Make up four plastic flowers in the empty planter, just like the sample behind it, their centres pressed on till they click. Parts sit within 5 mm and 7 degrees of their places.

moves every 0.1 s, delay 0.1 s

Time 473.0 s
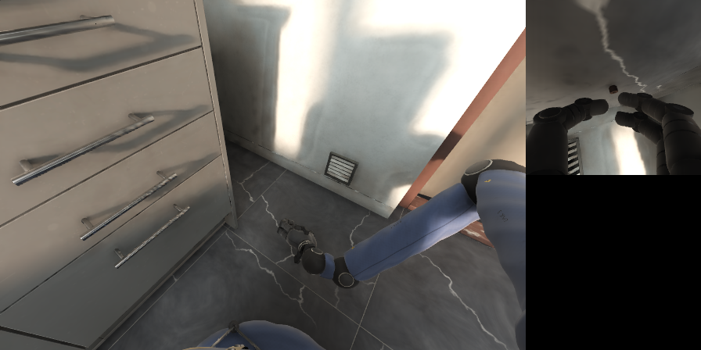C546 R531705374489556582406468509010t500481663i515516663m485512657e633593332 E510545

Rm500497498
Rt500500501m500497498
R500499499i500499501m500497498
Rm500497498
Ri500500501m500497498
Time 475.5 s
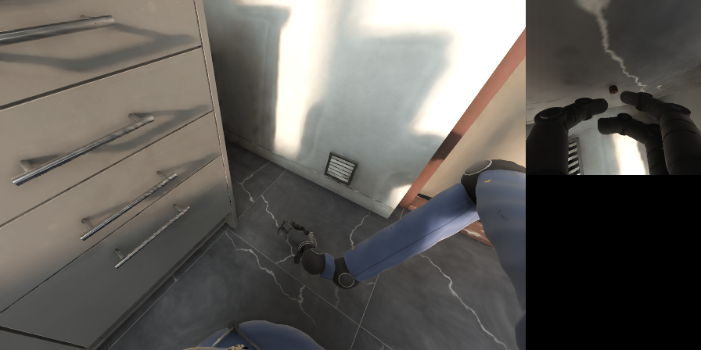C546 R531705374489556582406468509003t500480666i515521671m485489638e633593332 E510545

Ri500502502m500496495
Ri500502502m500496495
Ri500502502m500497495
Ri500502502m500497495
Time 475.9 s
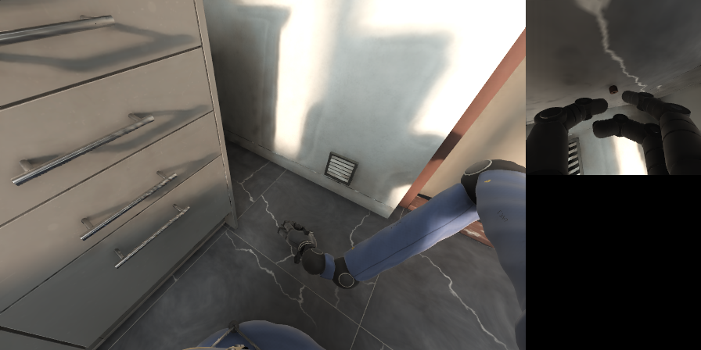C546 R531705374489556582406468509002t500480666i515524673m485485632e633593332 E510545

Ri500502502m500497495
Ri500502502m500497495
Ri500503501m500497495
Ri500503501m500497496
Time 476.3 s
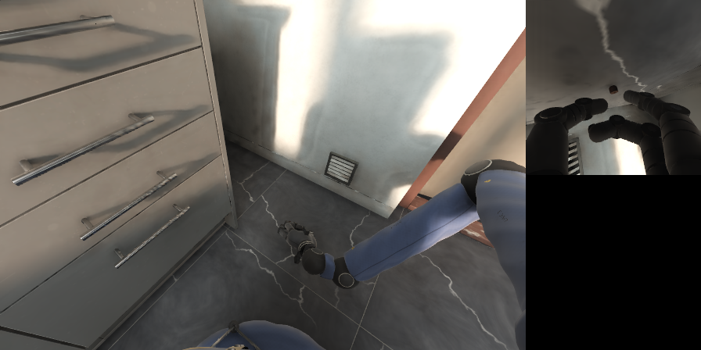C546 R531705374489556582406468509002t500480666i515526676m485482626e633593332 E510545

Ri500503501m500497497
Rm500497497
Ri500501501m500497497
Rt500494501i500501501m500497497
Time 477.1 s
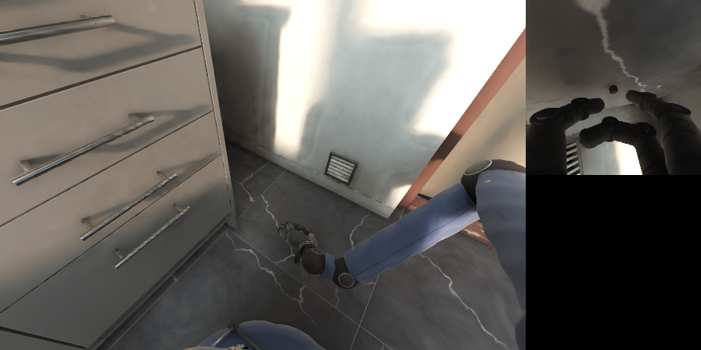C546 R531705374489556582406468509008t500473667i515531678m485475619e633593332 E510545

Rt500494500
Rt500496500
hold
hold
hold
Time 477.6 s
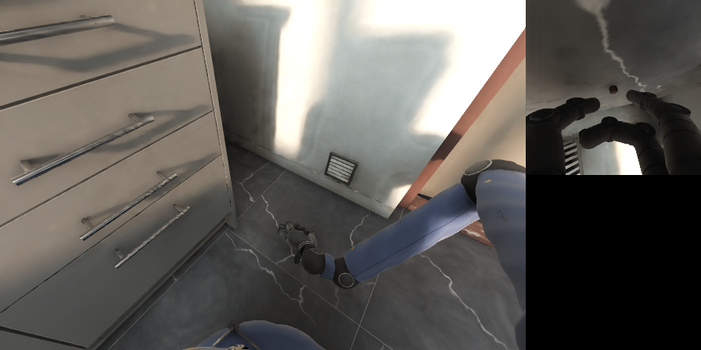C546 R531705374489556582406468509014t500467668i515531678m485475619e633593332 E510545

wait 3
Rt500506499i500497501
hold
Ri500497501
Ri500497501
Ri500496501
Ri500495500
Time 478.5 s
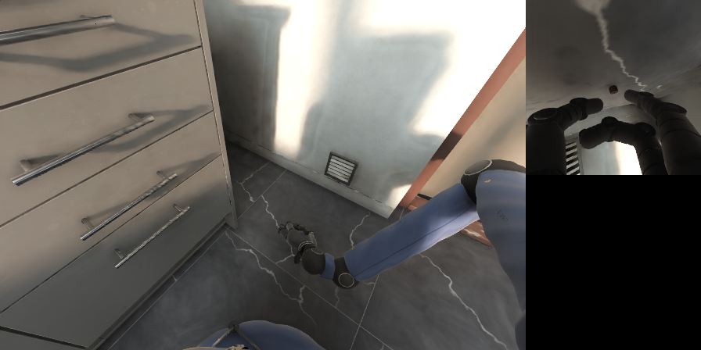C546 R531705374489556582406468509006t500472667i515527680m485475619e633593332 E510545

Ri500495500
Ri500494499
Ri500494499
Ri500494499
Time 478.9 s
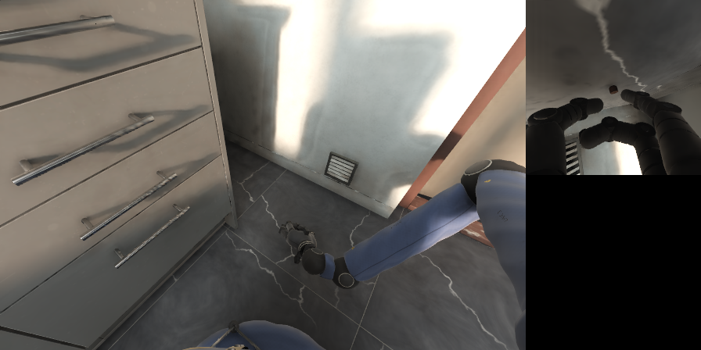C546 R531705374489556582406468509002t500473667i515520679m485475619e633593332 E510545

Ri500495499
hold
hold
R499501502499500500500e508505492
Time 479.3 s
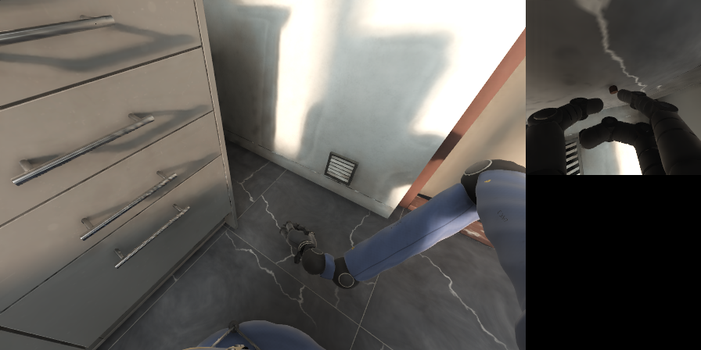C546 R531705374489556582406468509000t500473667i515515678m485475619e633593332 E510545

R499503504497500499500e516507485
R499505505496500499500e522508480
R499504505496500500500e522509479
R499505505496500500500e522512477
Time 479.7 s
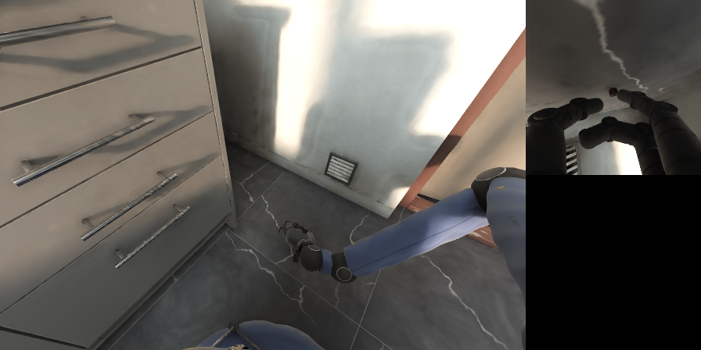C546 R531708376490560580405470511000t500473667i515515678m485475619e640596326 E510545

R499504505496499499500e520513477
R499504504496499499500e518515477
R500503505496500500500e516515478
R499504505496500500500
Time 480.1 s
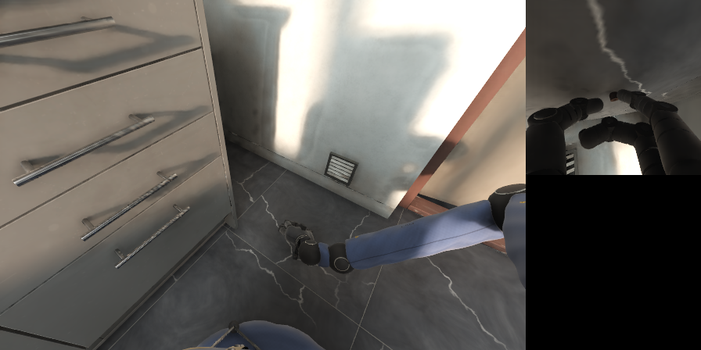C546 R530710378491564576405471513000t500473667i515515678m485475619e646602317 E510545

R499504505496500500500
hold
hold
Ri500500501
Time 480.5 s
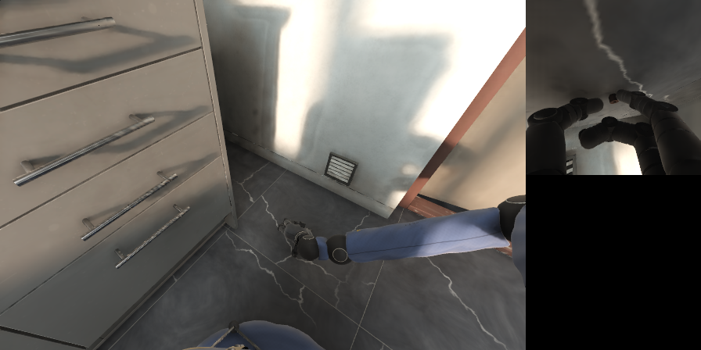C546 R530711379491567574405471514000t500473667i515514677m485475619e649604314 E510545

hold
hold
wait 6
R501500500
R501498499
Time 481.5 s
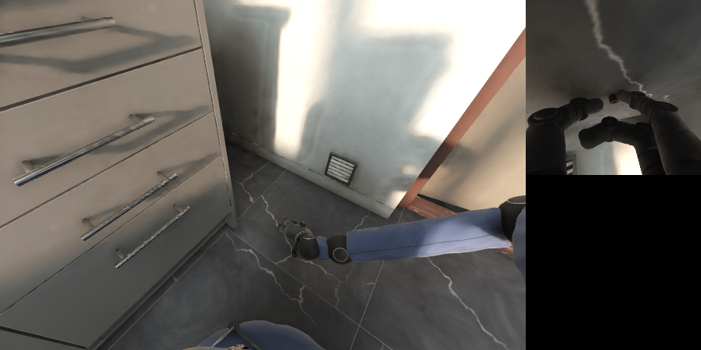C546 R530711379490567574405471514000t500473667i515515678m485475619e649604314 E510545

R500497500500499500500
R500498500499498501500i500499499
R500498500499498501500
R500499499499498502500
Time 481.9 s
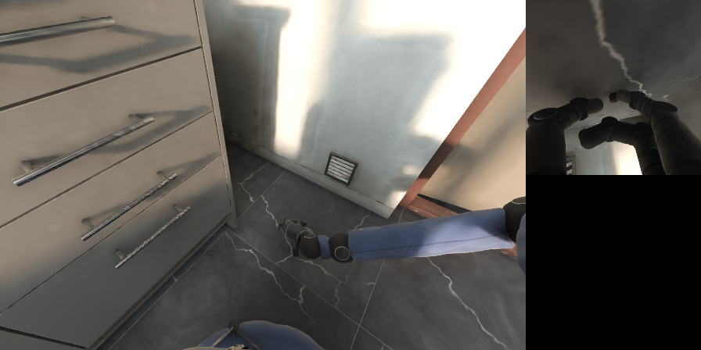C546 R530710379488568573405470512000t500473667i515514677m485475619e650603313 E510545

R500498500499498502500
R500499500498498502500
R500499500
R500499500499499502500
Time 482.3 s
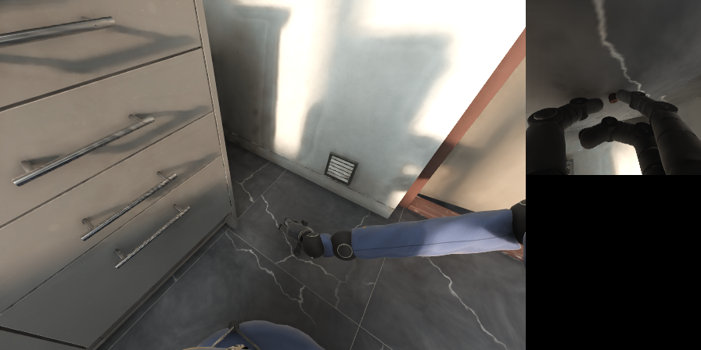C546 R530710379485569571406468511000t500473667i515514677m485475619e652603311 E510545

R500499500499498502500
R501499500499498502500
R500499500499498502500
R501499500498498502500
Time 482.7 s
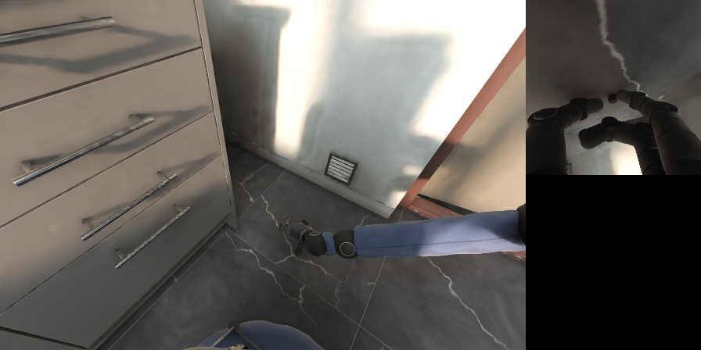C546 R530710379482569570407465509000t500473667i515514677m485475619e654602310 E510545

R500498500498498502500
R501498500
R500499500499498502500
R500499500499498502500
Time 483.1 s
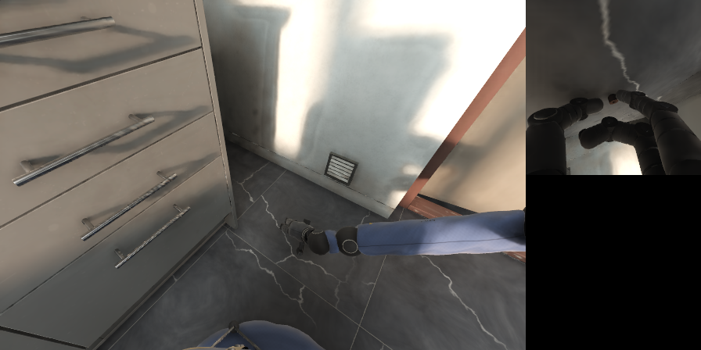C546 R530710379478570568407463508000t500473667i515514677m485475619e656601308 E510545

R500499500499498502500
R500499500498498502500
R501499500498498502500
R501499500499498502500
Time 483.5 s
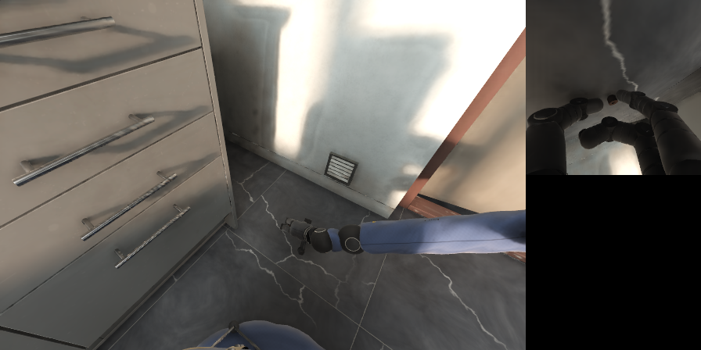C546 R530710379474571566409460506000t500473667i515514677m485475619e657599307 E510545

R501499500499498502500
R500499501499498502500
R500499501498498502500
R500499500498499502500
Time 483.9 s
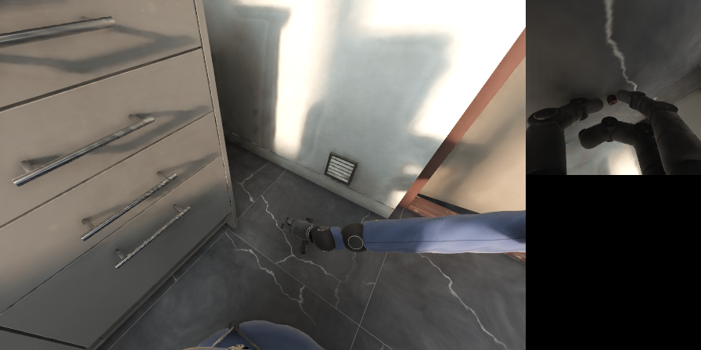C546 R530711379470571563410457504000t500473667i515514677m485475619e659598306 E510545

R500499500499498502500
R500499500499498502500
R501499500499498502500
R500499500499498502500
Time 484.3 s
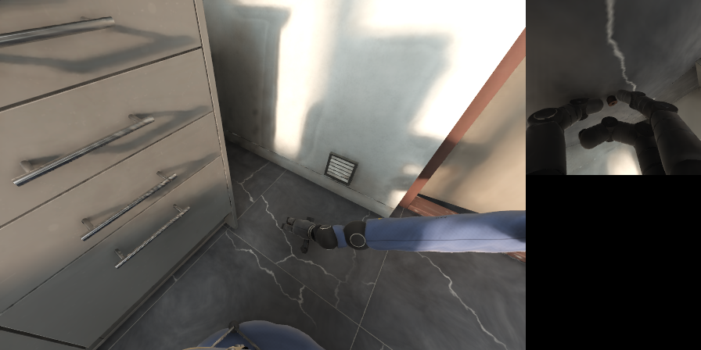C546 R530711379466571561411455503000t500473667i515514677m485475619e660597305 E510545

R500499500499499501500
R500499500
Rt500500499
Rt500499499
Rt500508498i500505501
Rt500509498
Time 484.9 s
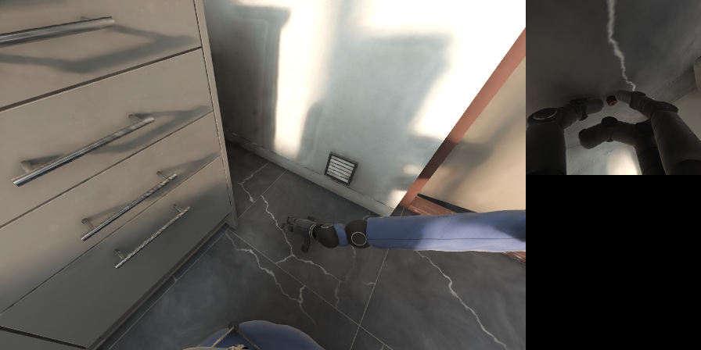C546 R530711379465571560411454503000t500473666i515514677m485475619e660597305 E510545

Rt500507498i500505500
Rt500503499i500505500
hold
Ri500503501
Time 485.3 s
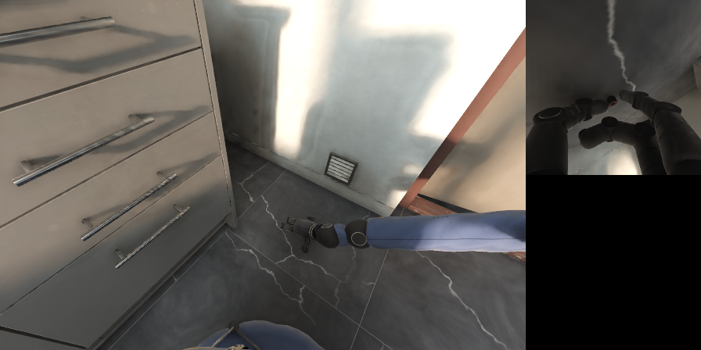C546 R530711379465571560411454503000t500481664i515520678m485475619e660597305 E510545

hold
Ri500501500
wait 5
R500496498
R499494497
R499495498501501499500
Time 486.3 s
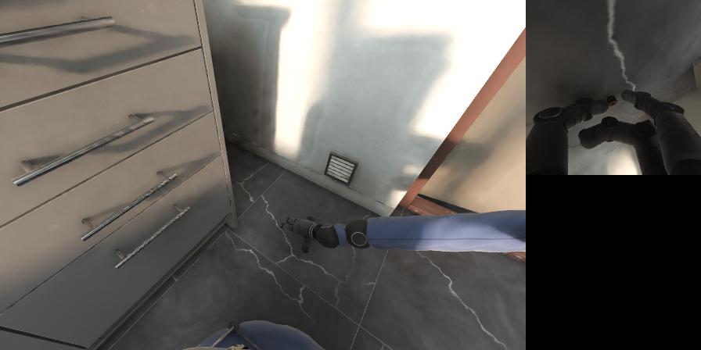C546 R530710378465571560411454503000t500481664i515522678m485475619e660596305 E510545

R499498500501502498500e496502504
R499499500502502497500e495501506
R498498500502502497500
R498498499502502497500
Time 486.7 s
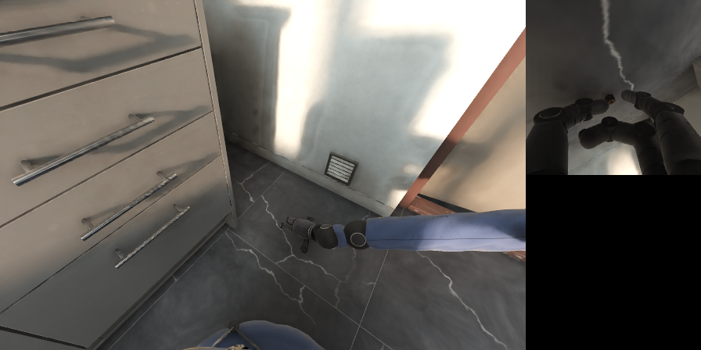C546 R530709378468571563410456504000t500481664i515522678m485475619e659597306 E510545

R497499500502502497500
R497499500502502498500
R497498500502503498500
R498498500502503497500
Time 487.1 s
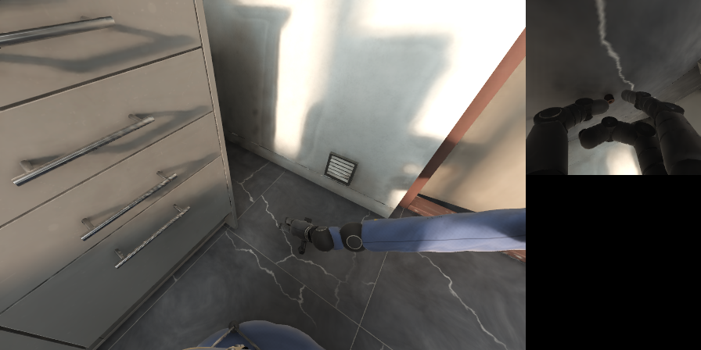C546 R529709378472571565409459506000t500481664i515522678m485475619e657599308 E510545

R498498500502502497500
R498498500502502497500
R498498500502502497500
R497499500502502497500
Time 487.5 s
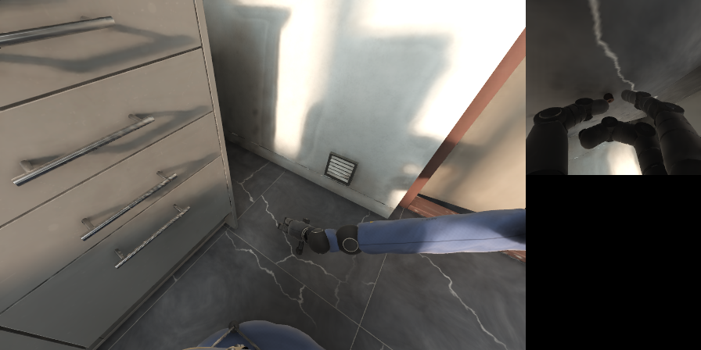C546 R528709378477570568407463508000t500481664i515522678m485475619e655601309 E510545

R498499500502503497500
R498499500502503497500
R497498500502502498500
R497499500502502498500
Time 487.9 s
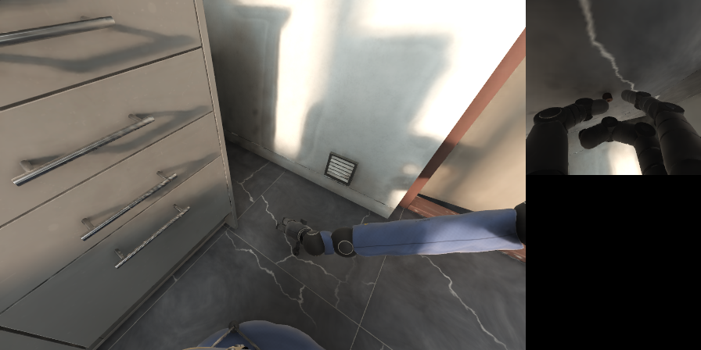C546 R528709378483569570406466510000t500481664i515522678m485475619e652603311 E510545

R498499501502503497500
R498499500502503497500
R498498500502502497500
R498498500501502497500
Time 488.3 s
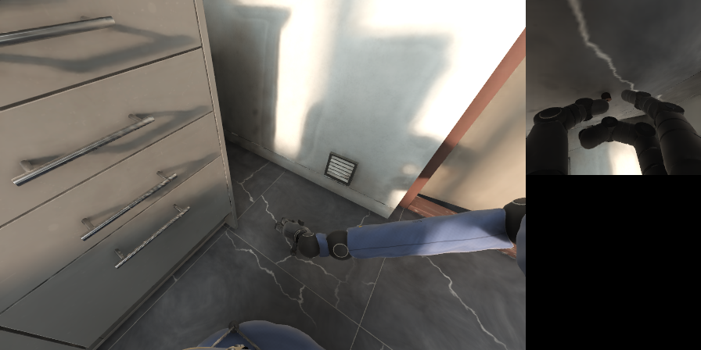C546 R527709378487568573406469512000t500481664i515522678m485475619e649604314 E510545

R498498501501502498500
R499499500
hold
hold
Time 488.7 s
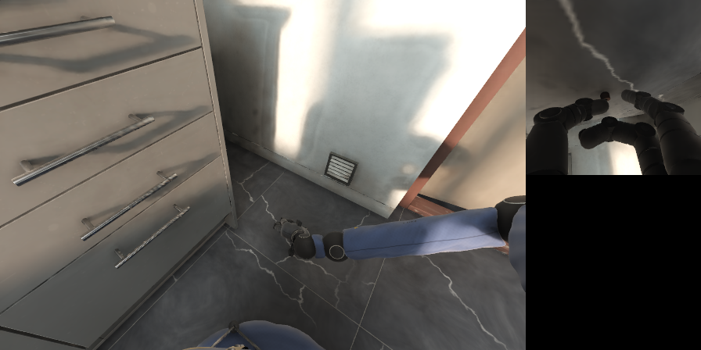C546 R526708379490567573405471514000t500481664i515522678m485475619e647605315 E510545

Rt500491504i500492498
Rt500490505
Rt500491504i500492498
Rt500492502i500493497
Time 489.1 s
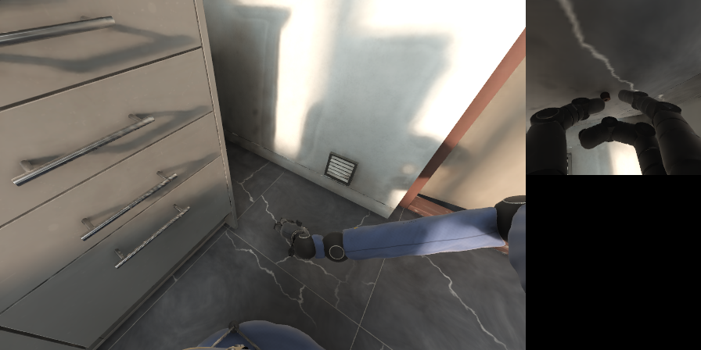C546 R526708379490567573405471514000t500472668i515515676m485475619e647605315 E510545

Rt500493501i500493497
Rt500494501i500493497
Rt500494501i500493497
Rt500494500i500493497
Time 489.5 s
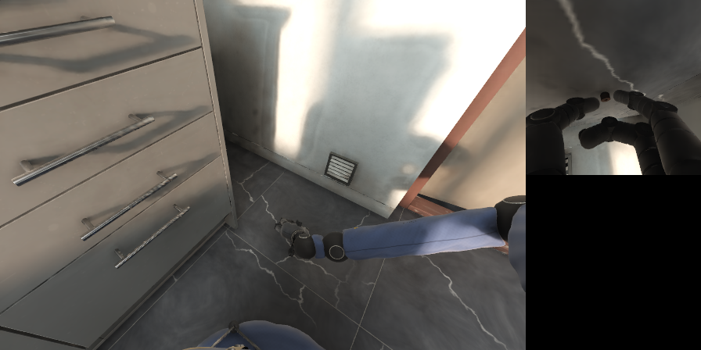C546 R526708379490567573405471514004t500465670i515507673m485475619e647605315 E510545

Rt500495500i500494497
Ri500494498
Ri500495498
hold
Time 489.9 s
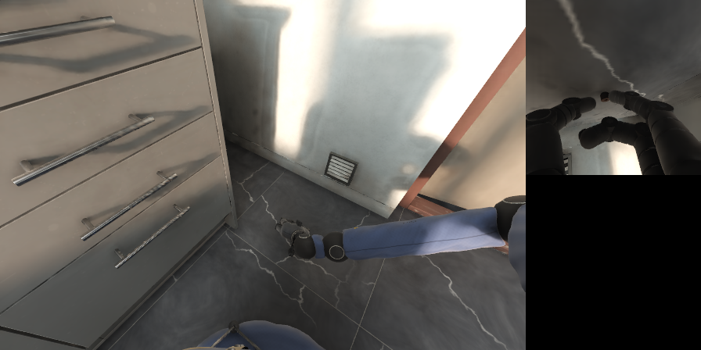C546 R526708379490567573405471514005t500460670i515500670m485475619e647605315 E510545

hold
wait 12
Rt500495500
hold
hold
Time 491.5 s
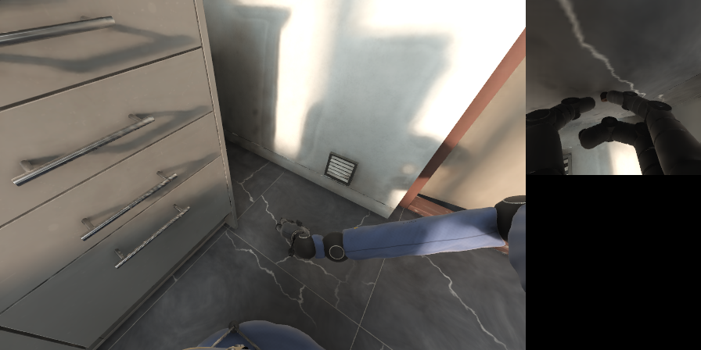C546 R526708379490567573405471514008t500457670i515498669m485475619e647605315 E510545

Rt500499500
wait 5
R499500502
R498502504
R498502505e495500505
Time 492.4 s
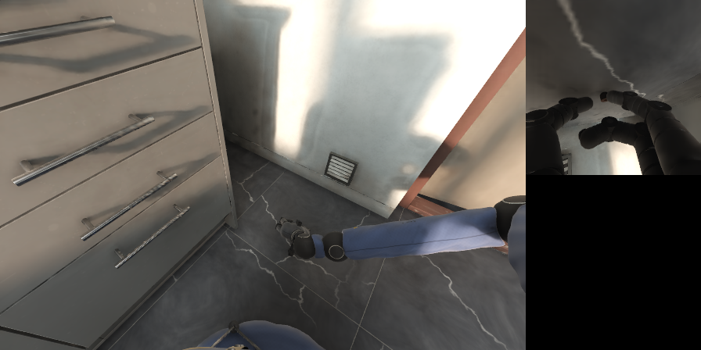C546 R526709379490567573405471514009t500456670i515498669m485475619e647605315 E510545

R498502505e495500505
R498500506501500499500e497502502
R499500505e498504499
R499499505500500500500e499502499
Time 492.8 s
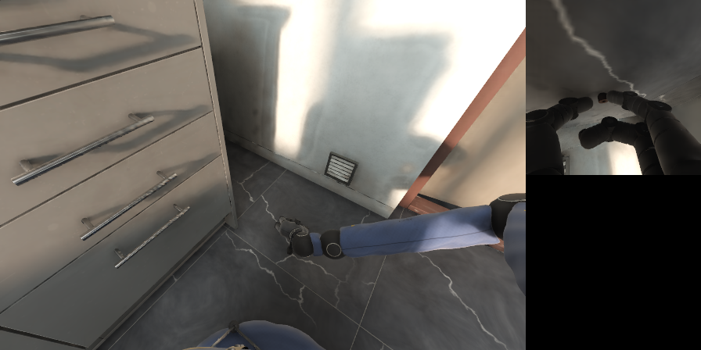C546 R525710382491567574405472514009t500456670i515498669m485475619e645605316 E510545

R499500504
hold
hold
Rt500501500
Rt500501499
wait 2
Rt500499501
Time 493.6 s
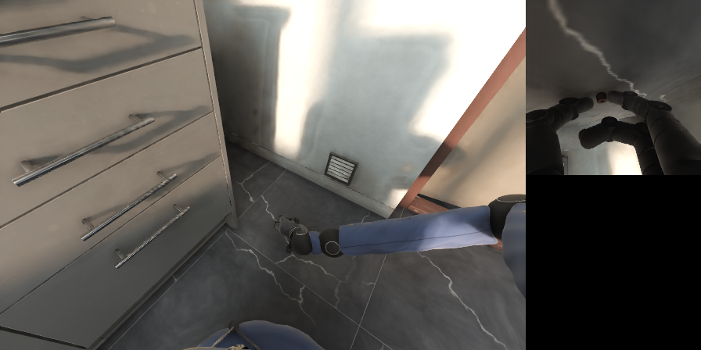C546 R525710383491567574405472514008t500456670i515498669m485475619e645606316 E510545

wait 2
R500499501
R500500501
R500501501t500500499
R500502500
Rt500499499
Rt500499499
